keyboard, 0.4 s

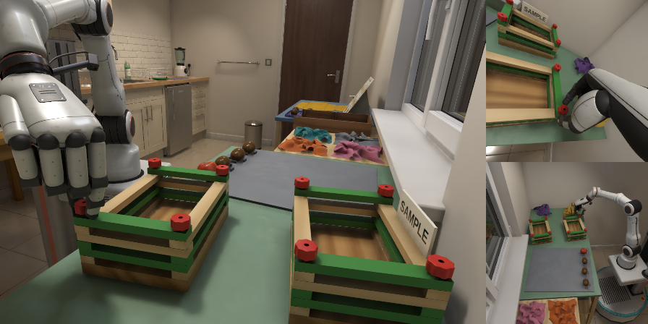R -240 216 420, 1 100 0, 75 0 -66, 17, tips 20 38 177, 24 89 179, 9 63 99, -14 59 87, -31 58 79. Base. Camera 347, 1 32 95, 100 -4 0

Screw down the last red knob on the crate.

> x17 thumb -8 12 -1 index 9 -13 -1
